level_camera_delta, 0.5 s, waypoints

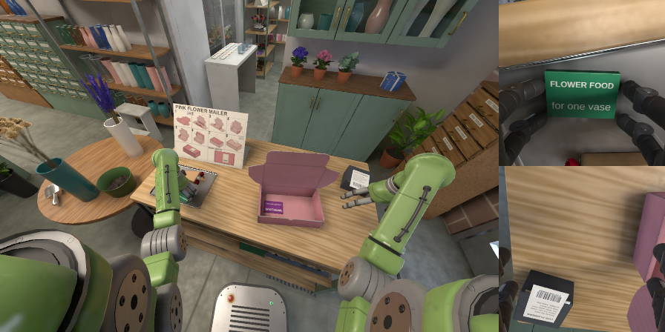R 428 556 293, 1 98 18, -100 0 9, 126, tips 19 -74 147, 18 74 146, -18 74 147, -18 -74 146. L -315 709 425, 0 100 0, -89 0 47, 70, tips 18 44 146, 18 -42 147, -18 -43 146, -18 44 147. Base. Camera 730, 0 76 65, 100 0 0

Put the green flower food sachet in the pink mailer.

R501500500t500501500i500500500m500500500r500501500 L500498500500500500489t500494500i500506500m500506500r500493500 B500499500
